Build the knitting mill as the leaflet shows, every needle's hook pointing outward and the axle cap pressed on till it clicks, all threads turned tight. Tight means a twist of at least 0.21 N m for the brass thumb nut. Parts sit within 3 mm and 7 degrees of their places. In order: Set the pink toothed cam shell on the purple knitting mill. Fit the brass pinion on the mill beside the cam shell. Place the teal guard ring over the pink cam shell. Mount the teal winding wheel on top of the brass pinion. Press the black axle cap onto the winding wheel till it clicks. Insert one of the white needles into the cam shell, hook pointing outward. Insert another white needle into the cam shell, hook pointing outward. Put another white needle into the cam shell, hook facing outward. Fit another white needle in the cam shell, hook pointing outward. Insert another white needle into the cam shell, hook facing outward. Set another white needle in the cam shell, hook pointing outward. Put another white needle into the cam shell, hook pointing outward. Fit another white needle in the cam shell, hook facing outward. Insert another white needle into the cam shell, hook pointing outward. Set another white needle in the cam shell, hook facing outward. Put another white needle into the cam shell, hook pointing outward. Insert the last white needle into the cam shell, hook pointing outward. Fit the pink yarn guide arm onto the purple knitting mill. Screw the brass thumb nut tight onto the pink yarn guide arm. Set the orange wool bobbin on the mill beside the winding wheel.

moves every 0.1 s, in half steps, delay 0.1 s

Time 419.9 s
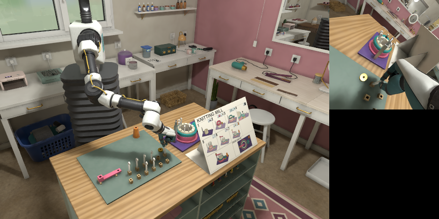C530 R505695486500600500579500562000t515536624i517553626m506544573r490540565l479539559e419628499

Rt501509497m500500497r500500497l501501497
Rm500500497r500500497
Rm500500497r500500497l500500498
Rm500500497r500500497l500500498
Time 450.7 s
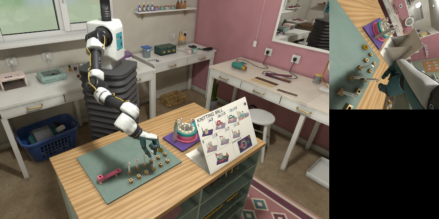C530 R488689459525591468578500562005t515532625i515562626m506544574r490540566l479539560e414630517

hold
R503504491
hold
hold
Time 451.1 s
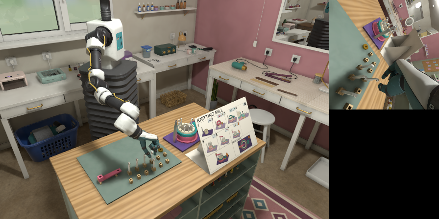C530 R488689459525591468578500562005t515532625i515562626m506544574r490540566l479539560e414630517

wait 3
R511516494
R518530496500502500500
R515532495
R508526491
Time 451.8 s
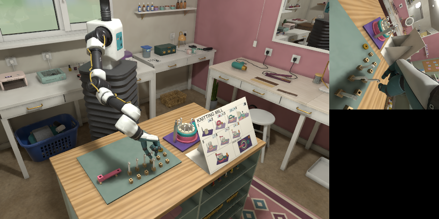C530 R490692459525591468578500562005t515532625i515562626m506544574r490540566l479539560e417630519

R501518491
hold
hold
hold
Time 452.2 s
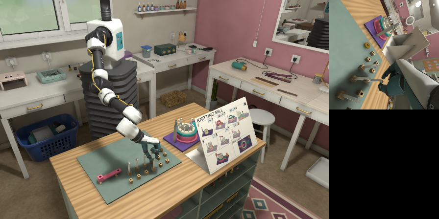C530 R490695459525591468579500562005t515532625i515562626m506544574r490540566l479539560e419631519

Rt500506500i501494500
hold
Rt500506500i501494500
Rt500505500i501494500
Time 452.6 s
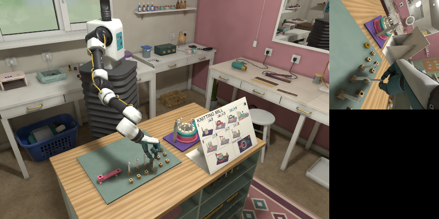C530 R490695459525591468579500562000t515538625i516556626m506544574r490540566l479539560e419631519

hold
Rt500504498i500495498m500500499l500500499
Rt501509496i501491496m500500497r500500497l500500497
hold
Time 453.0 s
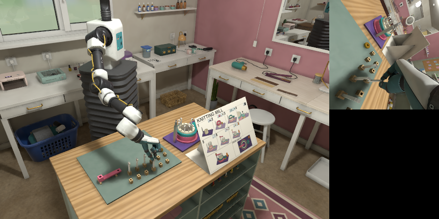C530 R490695459525591468579500562000t515538625i516554626m506544574r490540566l479539559e419631519

Rt501511497i501491497m500500497r500500497l501500497
R504500492t501510497m500500497r500500497l501501498
R504482492i502490497m500500497r500500497l501501498
R507460496m500500497r500500497l500500498
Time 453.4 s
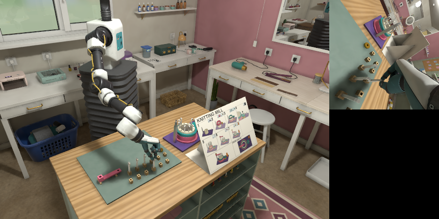C530 R490694459525591468579500562000t515540624i516555626m506544570r490540561l479540556e419631519

R522446516502494499500
R541442541502488499500m500500497r500501497l500500498
R555448558502484499500
R564456565502482499500m500500497l500501498
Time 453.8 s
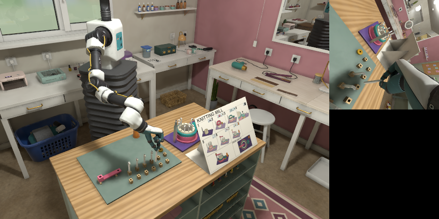C530 R497680468528591470574499567000t515540624i517555626m506544566r491541558l479540553e414631519

R566460566504482499500
R567462568503482497500m500501498r499501499
R565464569503482497500
R566466571502482499500t502509497m500501499r499501499l500501499
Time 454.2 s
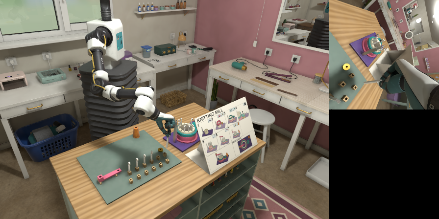C530 R510673482532591475565497576000t515540624i517555626m506545563r490541557l479541552e420633521

R566468571502482499500
R568470572504482499500
R568474572504482499500r500501499
R571476573504480499500
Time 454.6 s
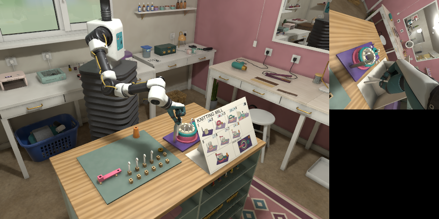C530 R524665499536591482554495584000t515540624i517555626m506545563r490542556l478542551e432636528

R568482572504480499500
R569486574504482499500
R566496573502482499500
R564506567501482497500
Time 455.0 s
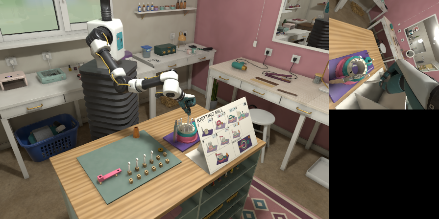C530 R538661516539591489542493591000t515540624i517555626m506545563r490543556l478542551e447634537

R551528551502486499500
R534548533502492499500
R518556515
R506552500
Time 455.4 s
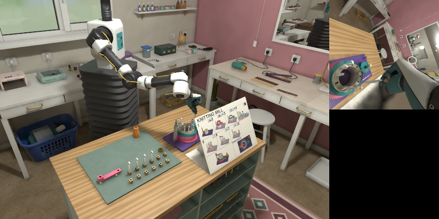C530 R548670527541591494534492594000t515540624i517555626m506545563r490543556l478542551e457631546

R503542495
R503530497
R503516497
R503508497
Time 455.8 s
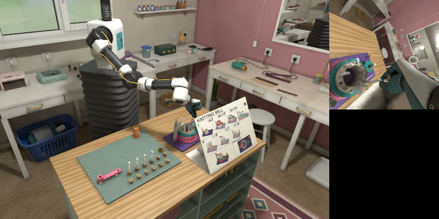C530 R548676527541591494534491594000t515540624i517555626m506545563r490543556l478542551e458631547

hold
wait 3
R506500498
hold
hold
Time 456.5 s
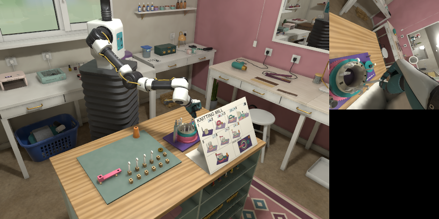C530 R548676527541591493534492594000t515540624i517555626m506545563r490543556l478542551e458631547

hold
hold
Rt503509497
hold
hold
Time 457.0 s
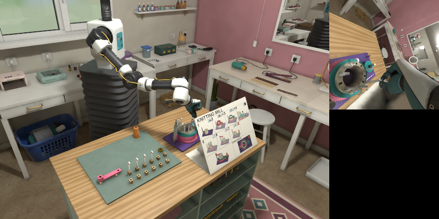C530 R548676527541591493534492594000t516540624i517555626m506545563r490543556l478542551e458631547

R502506499
R501508502
R501506502
hold
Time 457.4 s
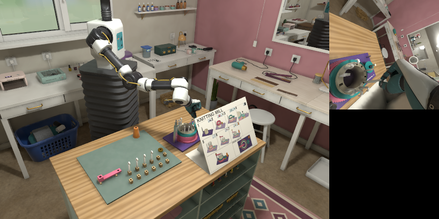C530 R547676528541591493534492594000t516539624i517555626m506545563r490543556l478542551e457633547

hold
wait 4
R505502496500498500500
R504502494500496500500
R504504494500496500500t501508498i501489496
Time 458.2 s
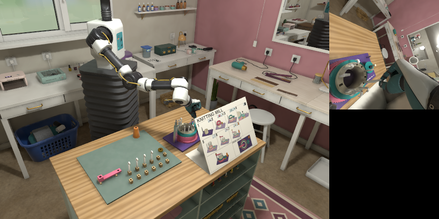C530 R548676528541591494533492594000t516539624i517555626m506545563r490543556l478542551e457632547

R504504492500496500500
R504504494500494500500
R504504494
R504504494501496502500
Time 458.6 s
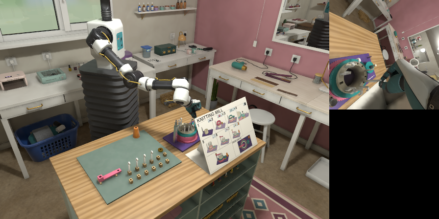C530 R548677528541591495529492595000t516539625i516554626m506545563r490543556l478542551e458630547

hold
hold
R505504496
R505504496
R505506496
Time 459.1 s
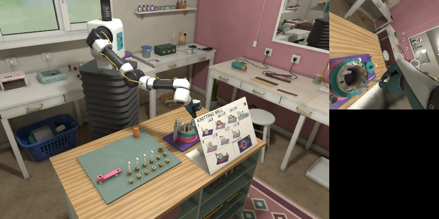C530 R548677528541591496528492596000t516539625i516554626m506545563r490543556l478542551e460628547

R504508494
R504510494
R503512495
R505502496
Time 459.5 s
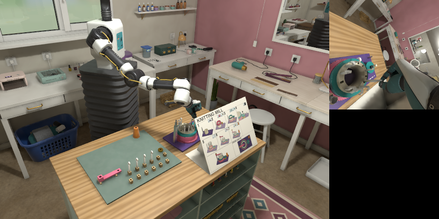C530 R548677528541591496528492596000t516539625i516554626m506545563r490543556l478542551e460628547

hold
R505504496
hold
hold
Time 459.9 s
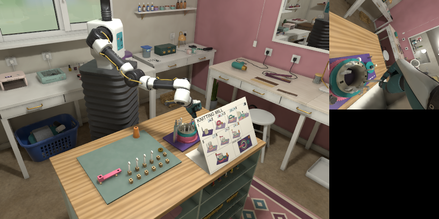C530 R548677528541591496528492596000t516539625i516554626m506545563r490543556l478542551e460628547

hold
R503500495
R503496495
R505496496
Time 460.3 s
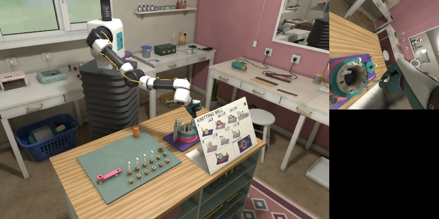C530 R548677528541591496528492596000t516539625i516554626m506545563r490543556l478542551e460629547

R505500496
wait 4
Rt501510497
hold
hold
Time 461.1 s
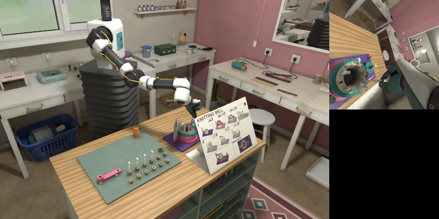C530 R548676528541591496528492596000t516539625i516554626m506545563r490543556l478542551e460629547

hold
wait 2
R501504491500502500500
R500504487
R501504489
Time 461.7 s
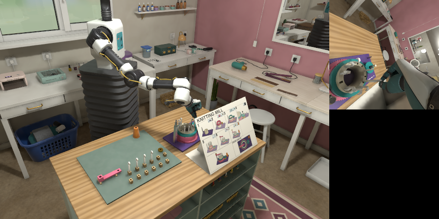C530 R547676527541591495529492595000t516539625i516554626m506545563r490543556l478542551e459629546

hold
hold
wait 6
R505506496
R505508496500502500500
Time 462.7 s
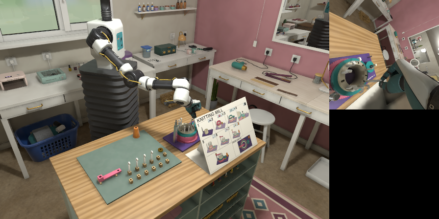C530 R547676527541591495529492595000t516539625i516554626m506545563r490543556l478542551e459629546

R505508496
R503510497
R503510495
R503510495
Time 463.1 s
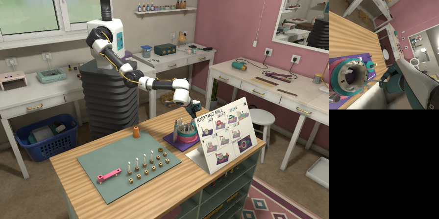C530 R547677527541591495530492595000t516539625i516554626m506545563r490543556l478542551e459629546

R505510496
R506512498498500501500
R504512499497500499500
R504512499497500499500
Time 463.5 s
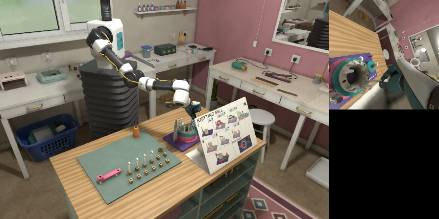C530 R547679527541591494530493595000t516539625i516554626m506545563r490543556l478542551e459629547

R503514497497500499500
R504514499496500499500
R504514499
R504514499t500510497i502490497
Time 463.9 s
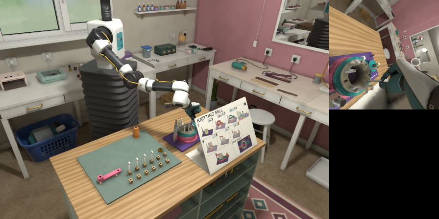C530 R547681527542591492530495595000t516539625i516554626m506545563r490543556l478542551e458631548

R503514497
R503514497
R505514496
R505514496
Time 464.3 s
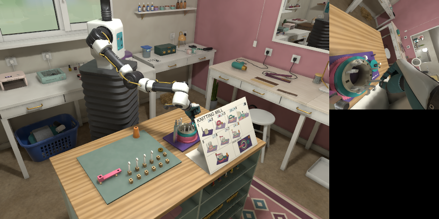C530 R547683528542590491530495595000t515539625i517554626m506545563r490543556l478542551e458632548

R504512494
R503514495
R503514497
R505512496
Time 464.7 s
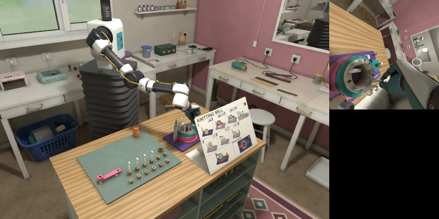C530 R547686528542591492530495595000t515539625i517554626m506545563r490543556l478542551e459631548

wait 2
Rt502507498i501492497
Rt500502499i500497499
Rt500499500i500501500
Rt500497500i500503500
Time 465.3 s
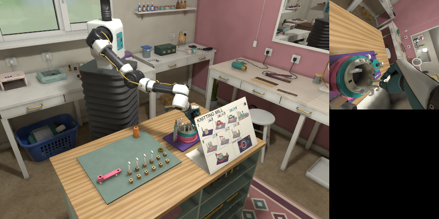C530 R547687528542590491530495595000t514538625i517555626m506545563r490543556l478542551e459631548

Rt500495500i500505500
Rt501493499i499508499m500498503r500500503l501498502
Rt501496500i499505500m500499503r500499503l501497503
Rt501497500m500499507r500498507l500499504
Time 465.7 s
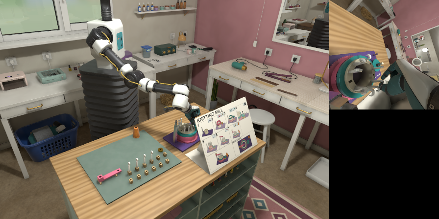C530 R547687528542591492530495595003t514534624i516561626m506544565r490542557l479541552e459631548

R503500495i499500500r500499504l500499503
R503480495t501497500m500500503
R501460491500502500500m500500502r500500502l500500502
R490458482501518502500t500499500m500500502l501500502
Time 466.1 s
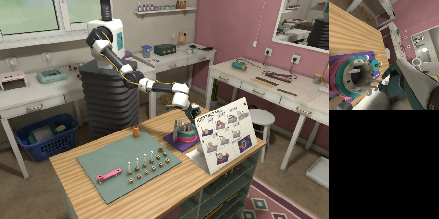C530 R547683528542590491530495595006t515531624i515562626m506544570r490541562l478539556e458632548

R473468471502538506500t500501500m500500502r500500502
R463482464502550506500m500500502r500500502l501500502
R460492461504554505500m500500502r500500502
R461500460504554505500m500500502l500500502
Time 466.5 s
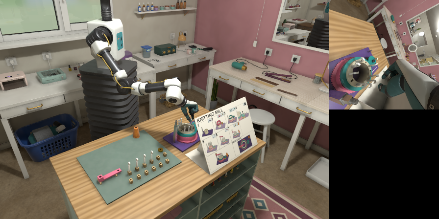C530 R539677520533592480560496580006t515532624i515562626m507543573r490541565l479539559e445644547

R461502460504556505500
R461502460504556505500
R461504458506556504500
R461504458506556504500
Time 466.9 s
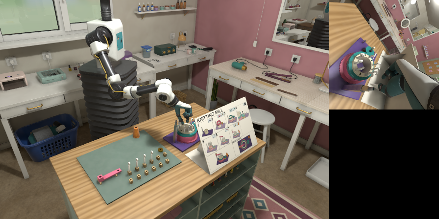C530 R531677513521594472585496552006t515532624i515562626m507543574r490541566l479539560e436649547

R461504458505556503500
R461504458505556503500
R460506456507556502500
R460506456507556502500
